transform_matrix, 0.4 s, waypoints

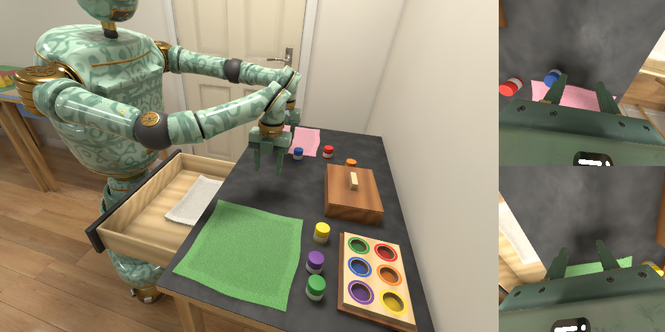R 640 -80 884, -1 -1 -100, 100 1 -1, 52. L 643 105 885, 0 1 -100, -100 -1 0, 55. Base. Camera 767 -662 1298, -25 79 -56, 95 31 1
right matrix: -0.008 1.000 -0.011 0.640 1.000 0.007 -0.010 -0.080 -0.010 -0.011 -1.000 0.884; gripper: 0.052
left matrix: 0.006 -1.000 -0.001 0.643 -1.000 -0.006 0.015 0.105 -0.015 0.001 -1.000 0.885; gripper: 0.055
base: 0.000 0.000 0.000

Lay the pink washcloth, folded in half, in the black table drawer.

right matrix: -0.006 1.000 -0.012 0.640 1.000 0.006 -0.009 -0.080 -0.009 -0.012 -1.000 0.884
left matrix: 0.007 -1.000 -0.001 0.643 -1.000 -0.007 0.015 0.105 -0.015 0.001 -1.000 0.885
base: 0.000 0.011 0.000
